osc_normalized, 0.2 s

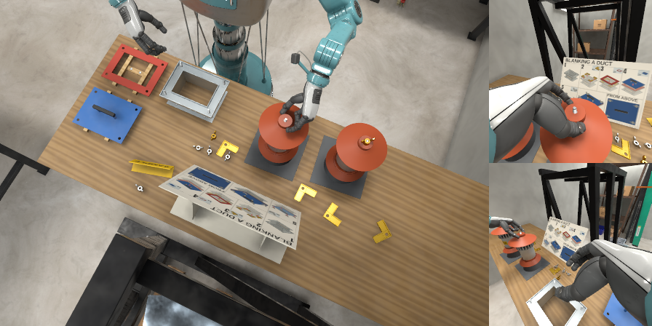R 388 -23 341, -25 59 -77, 92 38 -1, 48, tips 15 15 125, 21 79 126, 5 78 125. L 443 408 266, 40 -48 -78, -78 -62 -1, 28, tips 16 -18 124, 15 -76 125, 6 -45 62. Base. Camera 877 456 1251, -26 -11 -96, -41 91 1

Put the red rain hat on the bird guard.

[0.000, 0.000, 0.000, 0.000, 0.000, 0.000, -0.01, 0.000, 0.000, 0.000, 0.000, 0.000, 0.000, 0.000, 0.000, 0.000, -0.039, 0.041, 0.086, 0.000, 0.000, 0.000, 0.24, 0.000, 0.042, 0.000, 0.000, -0.036, 0.001, 0.000, 0.006, 0.038, 0.000, 0.000, 0.000]
